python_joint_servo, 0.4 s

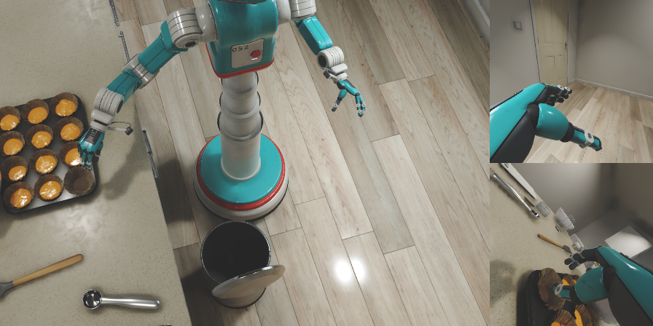R joints -10 34 54 114 27 -64 12, 263 -469 1008, 35 -30 -89, 66 -59 46, 28, tips 10 12 82, 16 49 83, 4 50 82, -7 26 44, -14 26 40. L joints -40 9 22 124 36 -12 47, 249 249 897, 76 -41 -51, -56 -81 -18, 63, tips 10 8 81, 14 -69 82, 3 -70 83, -8 -70 80, -19 -69 68. Torso joints 406. Camera 1009 -286 2429, -41 12 -91, 28 96 0
right.servo_j([-0.170, 0.590, 0.935, 1.996, 0.463, -1.116, 0.211])
right.gripper.move(0.028)
right.move_thumb(0.010, 0.012, 0.082)
right.move_index(0.016, 0.049, 0.083)
right.move_middle(0.004, 0.050, 0.082)
right.move_ring(-0.007, 0.026, 0.044)
right.move_little(-0.014, 0.026, 0.040)
left.servo_j([-0.705, 0.154, 0.388, 2.168, 0.626, -0.212, 0.812])
left.gripper.move(0.063)
left.move_thumb(0.010, 0.008, 0.081)
left.move_index(0.014, -0.069, 0.082)
left.move_middle(0.003, -0.070, 0.083)
left.move_ring(-0.008, -0.070, 0.080)
left.move_little(-0.019, -0.069, 0.068)
torso.move(0.406)

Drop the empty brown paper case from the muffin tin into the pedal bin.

right.servo_j([-0.170, 0.529, 0.953, 1.868, 0.365, -0.997, 0.205])
right.move_index(0.016, 0.050, 0.083)
right.move_ring(-0.007, 0.027, 0.043)
right.move_little(-0.014, 0.026, 0.039)
left.servo_j([-0.703, 0.154, 0.388, 2.167, 0.625, -0.214, 0.812])
